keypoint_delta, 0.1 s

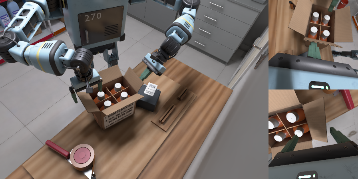R -155 705 516, 0 100 -1, -82 -1 -57, 110. L 88 696 615, -59 70 -40, -56 1 83, 0. Base. Camera 938, 6 78 62, 100 -8 0

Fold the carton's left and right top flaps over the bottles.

R509511507500500499500500499 L483486489500500500500500500 B500500500
